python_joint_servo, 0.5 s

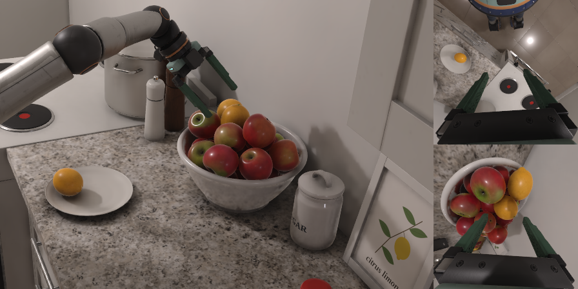R joints -47 139 25 61 -89 72 -50, 545 -598 230, 15 -66 -74, 80 -36 48, 80. L joints 145 4 -105 74 -35 97 -113, 347 -21 353, 0 0 -100, 0 100 0, 80. Torso joints 374. Camera -765 -993 920, 82 25 -51, 33 -94 7
right.servo_j([-0.818, 2.421, 0.429, 1.062, -1.557, 1.260, -0.865])
right.gripper.move(0.080)
left.servo_j([2.527, 0.065, -1.834, 1.294, -0.612, 1.696, -1.980])
left.gripper.move(0.080)
torso.move(0.374)

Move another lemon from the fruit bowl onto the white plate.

right.servo_j([-0.887, 2.410, 0.439, 1.000, -1.543, 1.202, -0.905])
left.servo_j([2.526, 0.063, -1.835, 1.292, -0.612, 1.697, -1.981])
